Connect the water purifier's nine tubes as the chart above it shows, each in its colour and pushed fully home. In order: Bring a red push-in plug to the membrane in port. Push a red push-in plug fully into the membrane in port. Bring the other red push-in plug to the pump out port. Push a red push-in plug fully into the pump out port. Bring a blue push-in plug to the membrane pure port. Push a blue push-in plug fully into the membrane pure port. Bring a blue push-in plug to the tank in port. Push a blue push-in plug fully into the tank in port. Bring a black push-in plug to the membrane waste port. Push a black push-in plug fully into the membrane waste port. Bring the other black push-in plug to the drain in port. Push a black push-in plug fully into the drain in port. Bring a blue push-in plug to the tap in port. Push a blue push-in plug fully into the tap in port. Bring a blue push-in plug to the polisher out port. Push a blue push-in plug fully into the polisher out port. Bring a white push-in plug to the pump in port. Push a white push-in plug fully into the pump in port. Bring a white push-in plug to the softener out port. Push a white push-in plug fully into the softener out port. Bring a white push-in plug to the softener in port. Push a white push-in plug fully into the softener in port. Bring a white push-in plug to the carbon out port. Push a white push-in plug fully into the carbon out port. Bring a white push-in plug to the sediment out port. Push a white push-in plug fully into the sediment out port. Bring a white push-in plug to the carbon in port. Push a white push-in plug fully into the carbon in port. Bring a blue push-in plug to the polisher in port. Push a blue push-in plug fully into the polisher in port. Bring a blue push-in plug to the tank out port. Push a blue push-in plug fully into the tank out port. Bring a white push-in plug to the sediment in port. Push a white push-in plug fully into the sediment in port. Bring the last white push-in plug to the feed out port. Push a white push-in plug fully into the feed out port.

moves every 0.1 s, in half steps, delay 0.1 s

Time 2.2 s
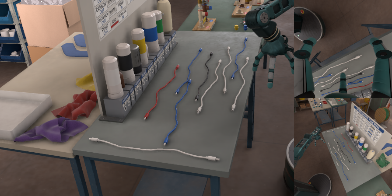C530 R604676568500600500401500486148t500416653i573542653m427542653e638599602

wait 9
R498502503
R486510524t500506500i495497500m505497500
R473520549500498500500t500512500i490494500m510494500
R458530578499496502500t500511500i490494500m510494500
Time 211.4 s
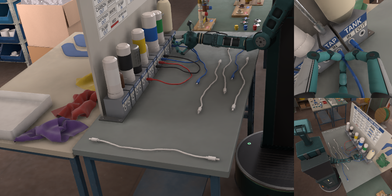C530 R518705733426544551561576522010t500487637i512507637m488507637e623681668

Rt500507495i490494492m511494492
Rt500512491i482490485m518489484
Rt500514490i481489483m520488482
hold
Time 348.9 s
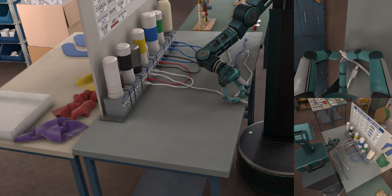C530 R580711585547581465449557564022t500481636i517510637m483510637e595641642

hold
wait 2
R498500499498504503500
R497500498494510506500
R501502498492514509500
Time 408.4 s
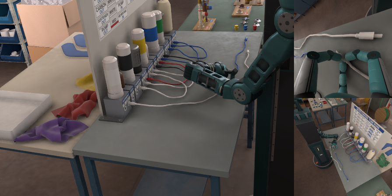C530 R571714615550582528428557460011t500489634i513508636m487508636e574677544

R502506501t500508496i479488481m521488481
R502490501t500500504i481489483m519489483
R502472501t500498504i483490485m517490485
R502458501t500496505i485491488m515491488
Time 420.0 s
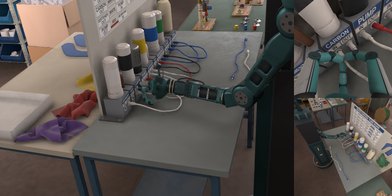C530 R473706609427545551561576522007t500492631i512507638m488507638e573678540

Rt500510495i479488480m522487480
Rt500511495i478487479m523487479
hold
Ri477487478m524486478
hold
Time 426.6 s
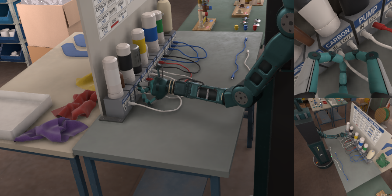C530 R473706609427545552561576522007t500491632i512507638m489506638e573678540

hold
Ri477487480m522487479
Rt500512494i477487479m523487479
Rt500513492i475486476m525486476
R481498505t500514491i474485474m526485474
R485498502
R479498504t500515491m526485473
R473498507i473485474
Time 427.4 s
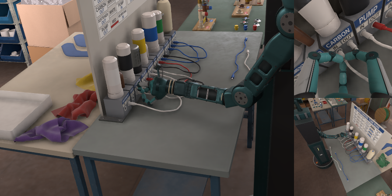C530 R473706609427545552562576522007t500491632i512507638m489506638e573678540

R471496506
hold
hold
R479498504
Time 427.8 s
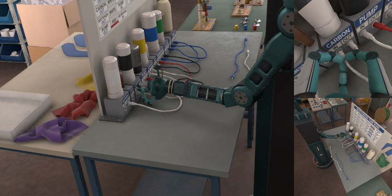C530 R473706609427545552562576521007t500492631i513507638m489507638e572678540

R486498501
R480498502
R474498505
R474498505
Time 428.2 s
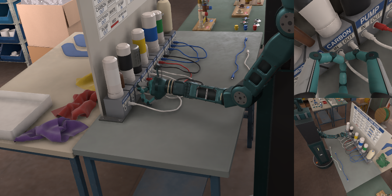C530 R472706609427545552562576522006t500494630i513507638m488507638e573678540

Rt500510494
R479500504
Rt500509497i473484472
hold
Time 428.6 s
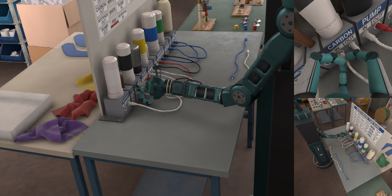C530 R471705609427545552562576521005t500497627i513508638m488507638e571677541

hold
R489500503t500504499i484491488m516491488
R496500502500500500500t500500499i499500500m501500500
R498500503t500499500i501500500m499500500
Rt500498500i501501500m499501500
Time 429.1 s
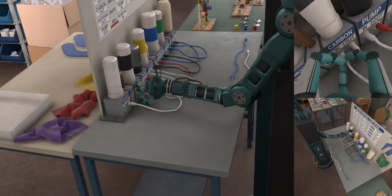C530 R471705609428545552562575521005t500497628i513508639m488507639e572677540

Rt500497501i501501500m498501500
Rt500496501i502501500m498501500
Rt500491504i505503499m494504499
Rt500490506i505503498m494503498
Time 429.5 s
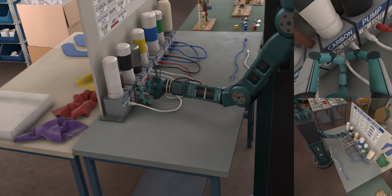C530 R471705609427545552562575521011t500493628i515509638m486508639e572677541

R505500499t500490506m497502498
R511500497500498500500i503502499
R515500495501498503500t500496503i501501499
R513500494501498503500i500500499m501499500
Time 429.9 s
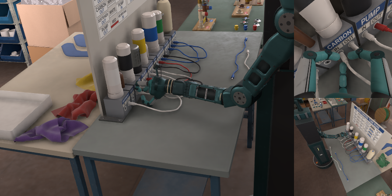C530 R472705609427545551562575522025t500482635i519511636m481511637e573678540

Ri498499500
R503500499
hold
R500500500
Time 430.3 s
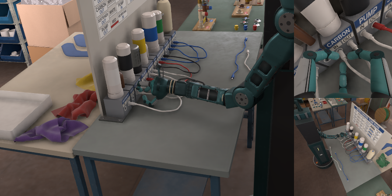C530 R474706608426544551561576523024t500480636i518510636m482510637e574679539

hold
Rt500502500i498499500m503498500
Rt500505500i496498500m505497500
hold
Rt500504500i496498500m505497499
Rt500504500i496498500m505497499
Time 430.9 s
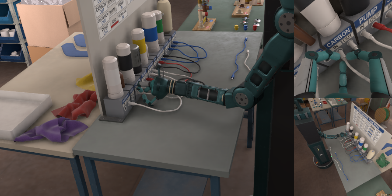C530 R474705608426544551561576523018t500483636i516509636m486508637e574679539

Rt500504500i496498500m504498500
Rt500504500i496498500m501500500
Rt500501498i496497497m504498497
Rt500500498
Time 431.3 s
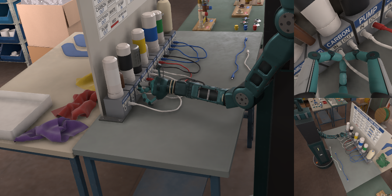C530 R474705608426544551561576523009t500489636i513507637m489506637e575679539

Rt500502498i494497496m506496496
hold
Rt500502500
hold
R497500501
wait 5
R493500503
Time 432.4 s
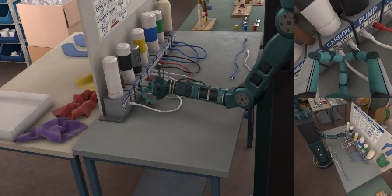C530 R474705608426544551561576523007t500490635i512507637m490506636e575679539

R488500505
R483500506
R480500507
R476498509
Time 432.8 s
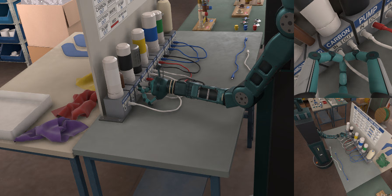C530 R473706608426544551561576522007t500491634i512507636m490506636e574678540

R473500510
hold
hold
R482500508
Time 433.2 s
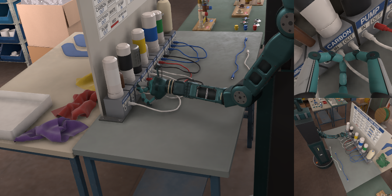C530 R472705609426544551561576522008t500490634i512507635m489506635e572677541

hold
hold
R501494498t500500501i495497499m505497499
R521486492497498501500t500496502i499499500m501500500
R541474482491502504500t500492502i503502500m496503500
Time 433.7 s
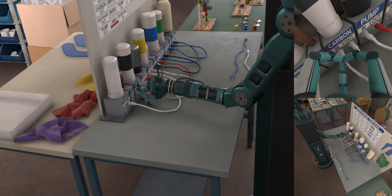C530 R473705608426544551561576523007t500491635i511507637m490506637e573678540

R551458472482506510500t500491501i505503499m494503499
R537458466465510519500i505503501
R511466467451514527500t500497500
R492478467443516529500
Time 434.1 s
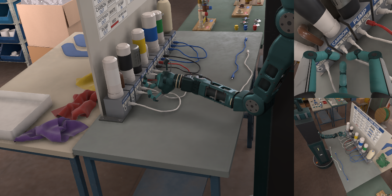C530 R481697602424546546554584504020t500481636i516509636m485509636e582683533

R487486467440516530500
R490484466440516530500
R494482464442516531500
R495484465442516531500
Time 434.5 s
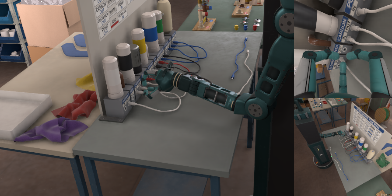C530 R478694595419546535532586461021t500481636i516509637m484509636e583684528

R494488464440516527500
R491488464441516525500
R492490463441516525500
R496488463440518527500
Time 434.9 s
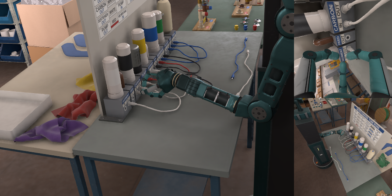C530 R477691587413542525509565424021t500481636i516509637m484509636e584685525

R497486461441518525500
R496484460441518525500
R494486459439518524500
R497486459440518523500
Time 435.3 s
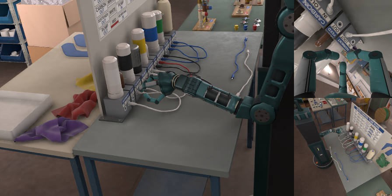C530 R476687579408534520488525404021t500481636i516509637m484509636e585685522

R499486455440518523500
R500488453440518523500
R501490452440518523500
R500492449440520523500
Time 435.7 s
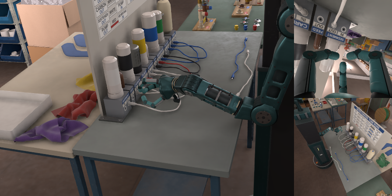C530 R475684569405526519475478406021t500481636i516509637m484509636e585686520

R501496447438520521500
R502498445438518521500
R505500445438518521500
R507502446438520519500
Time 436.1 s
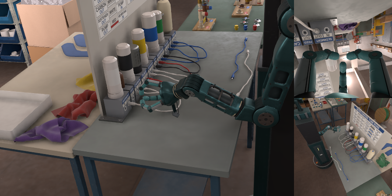C530 R476684558405520523470435430021t500481636i516509637m484509636e585686518

R509504445439520517500
R512508444438520514500
R514512445437522512500
R515514444437522512500
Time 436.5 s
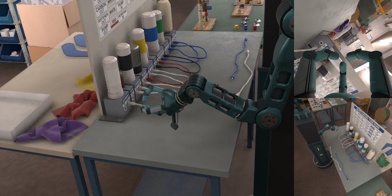C530 R478685546406520529472408471021t500481636i516509637m484509636e586686516

R518516443437524509500
R521516441436524506500
R523516442438524503500
R526518441437524500500
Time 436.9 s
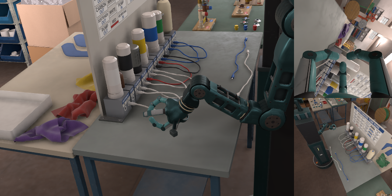C530 R482688533411529534477405521021t500481636i516509637m484509636e587686514

R529518440437522497500
R531520440437522493500
R533520441437524488500
R536518440438524487500
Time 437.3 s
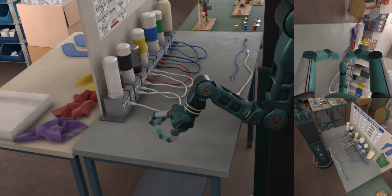C530 R489693520418548532481426565021t500481636i516509637m484509636e589687514

R538516441439522482500
R541516443439520478500
R542512446440520476500
R543510447440520471500
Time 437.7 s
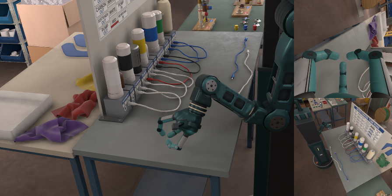C530 R498697507431570517487464593021t500481636i516509637m484509636e590687513

R546508450442520468500
R547504451443518466500
R551504454444516465500
R553504455445514463500
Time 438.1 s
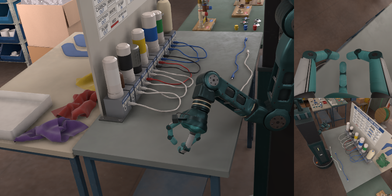C530 R507699497448585496496503600021t500481636i516509637m484509636e591687514

R554504456446514461500
R556506457446514461500
R554508460449512465500
R543506467457510470500
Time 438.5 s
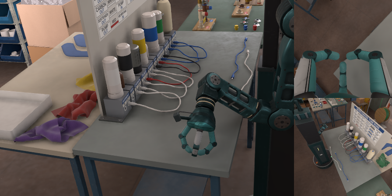C530 R521700485473588461515544588021t500481636i516509637m484509636e596687514

R530504476468508479500
R516504489484504488500
R505502496495502497500
R500500500
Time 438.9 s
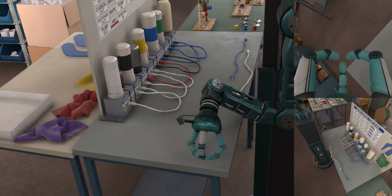C530 R526701481482582446526557578021t500481636i516509637m484509636e602688514

hold
R500498500
R500490500e498490499
R500474500e500472500
R500460500e500458500
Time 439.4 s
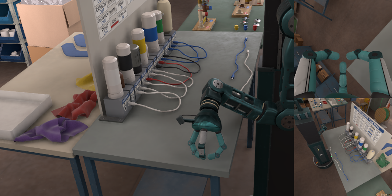C530 R527700481482582446526557578021t500481636i516509637m484509636e602687514

R500456500e500454500
R500464500e500462500
R500482500e500478500
hold
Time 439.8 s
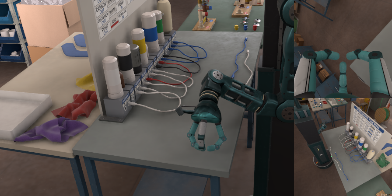C530 R526691481482582446526557578021t500481636i516509637m484509636e602678514

hold
hold
hold
hold
B496500500
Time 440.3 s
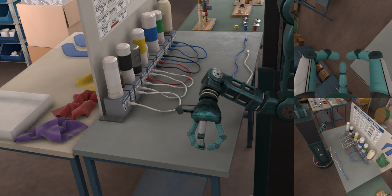C530 R526691481482582446526557578021t500481636i516509637m484509636e602678514

B490500500
R501498503 B483500500
B477500500
B470500500
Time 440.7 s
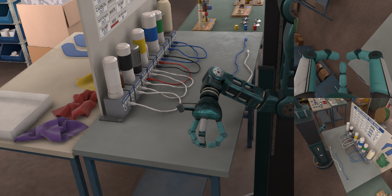C530 R528691485482582446526557578021t500481636i516509637m484509636e603678517

B464500501
B459500501
B454500501
B449500501
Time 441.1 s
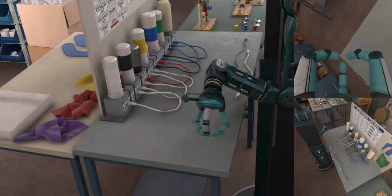C530 R533691500482582446526557578021t500481636i516509637m484509636e608678531

B444500501
B439500501
B436500501
B433500501
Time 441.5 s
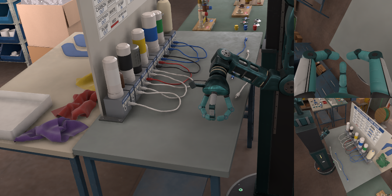C530 R541691523482582446526557578021t500481636i516509637m484509636e616678553

B430500501
B427500501
B426500502
B426500502
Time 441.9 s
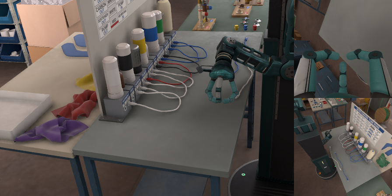C530 R550691547482582446526557578021t500481636i516509637m484509636e626678581

B426500502
B425500501
B426500501
B427500501
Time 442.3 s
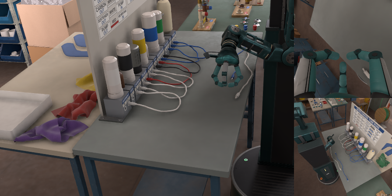C530 R562691581482582445525557578021t500481636i516509637m484509636e636678611

B429500502
B431500502
B434500502
B438500501
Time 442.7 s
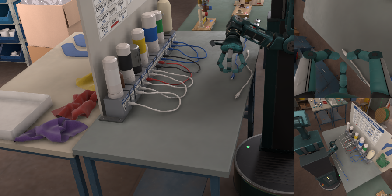C530 R572691609482582445525558578021t500481636i516509637m484509636e646678640

B442500501
B446500501
B451500501
B456500501
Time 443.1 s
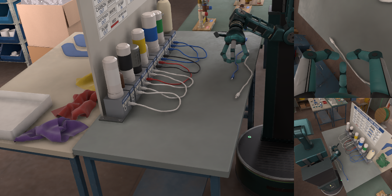C530 R579691632483582445525558578021t500481636i516509637m484509636e654678664

B461500501
B467500500
B473500500
B480500500
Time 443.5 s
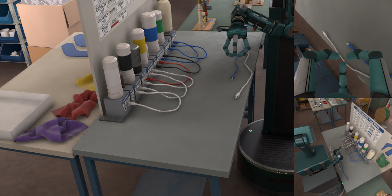C530 R585691647483582445524558578021t500481636i516509637m484509636e659678680

B486500501
B493500500
hold
hold
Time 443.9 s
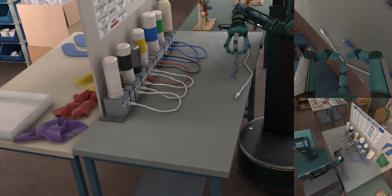C530 R586691652483582445524558578021t500481636i516509637m484509636e661678686

R497520489
R496540484500502500500
R496548484500504500500
R498542485
